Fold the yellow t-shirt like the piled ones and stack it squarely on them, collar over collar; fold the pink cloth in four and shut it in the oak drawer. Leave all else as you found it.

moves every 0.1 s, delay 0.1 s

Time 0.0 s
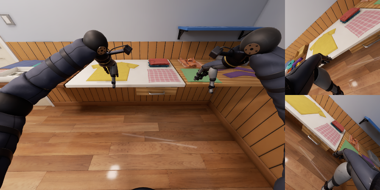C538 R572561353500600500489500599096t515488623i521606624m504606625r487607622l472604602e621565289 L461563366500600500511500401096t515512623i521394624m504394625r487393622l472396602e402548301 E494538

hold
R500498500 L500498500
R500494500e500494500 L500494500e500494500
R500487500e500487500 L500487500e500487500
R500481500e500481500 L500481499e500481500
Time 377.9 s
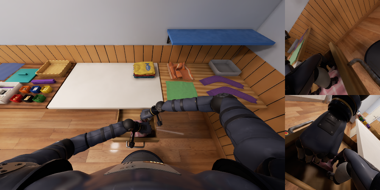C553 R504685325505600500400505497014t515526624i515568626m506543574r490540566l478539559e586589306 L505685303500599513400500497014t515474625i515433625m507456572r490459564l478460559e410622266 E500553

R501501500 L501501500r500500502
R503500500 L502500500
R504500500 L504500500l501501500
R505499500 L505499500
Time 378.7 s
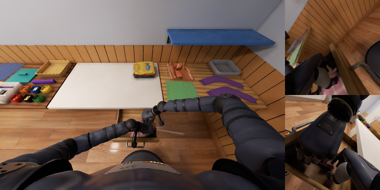C553 R507684325505600500400505497014t515526624i515568626m506543574r490540566l478539559e589588305 L508685303499599512400500497014t515474625i515433625m507456574r490459566l479461559e413623267 E500553

R505494500e504492502 L504494500
R504490500e504490503 L503490501
R502486500 L502486501
R501481500 L501480502
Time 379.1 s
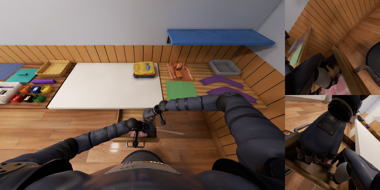C553 R509680325505600500400505497014t515526624i515568626m506543574r490540566l478539559e591585306 L509681303499599513400500497014t515474625i515433625m507456574r490459566l479461559e413623267 E500553

R502476501 L501476502
R503475501 L500475502
R503476500 L498477502
R505476500 L493479501
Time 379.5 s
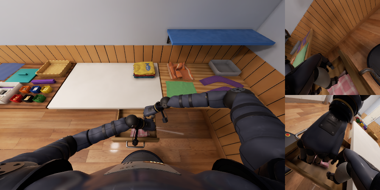C553 R510670325505600500400505497014t515526624i515568626m506543574r490540566l478539559e595578307 L509670304500599513400500497014t515474625i515433625m507456574r490459566l479461559e412622270 E500553

R506477501500500500500 L489480500
R509478501e512483498 L485480499
R509478501 L482481499
R510479501 L480483499
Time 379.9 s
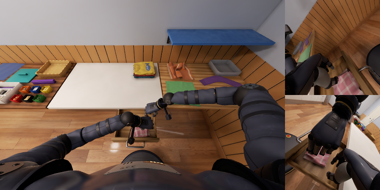C553 R514660326505600501400505498014t515526624i515568626m506543574r490540566l478539559e600572306 L503662304500599513400500497014t515474625i515433625m507456574r490459566l479461559e406619270 E500553

R511480500 L478484498500500500500
R511481501 L478485498
R510483501 L479487498
R509486501 L481490498
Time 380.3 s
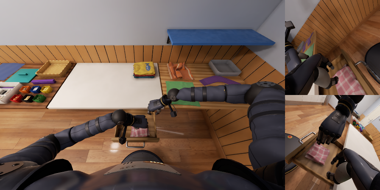C553 R518652326505600501400505497014t515526624i515568626m506543574r490540566l478539559e605567303 L494656303500599513400500497014t515474625i515433625m507456574r490459566l479461559e397614269 E500553

R508489500 L484491499
R505493500 L491495499
L497498500
L500500500
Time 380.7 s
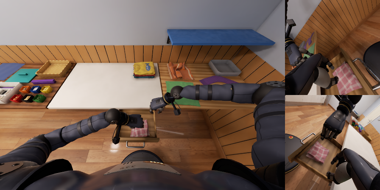C553 R520649326505600500400505497014t515526624i515568626m506543574r490540566l478539559e608566301 L490653302500599513400500497014t515474625i515433625m507456574r490459566l479461559e393611268 E500553

hold
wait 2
R502499499 L500500498500497498500
R503499498 L500500495499494497500
R504498497 L499500493499492496500
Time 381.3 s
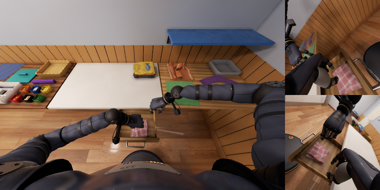C553 R521649326505600500400505497014t515526624i515568626m506543574r490540566l478539559e608565301 L490653302501599513400502494014t515474625i515433625m507456574r490459566l479461559e392611265 E500553

R505498497 L499501493499491495500
R506498497 L499502493499490494500
R506498496 L499502492499490494500
R506498496 L499502492499489494500
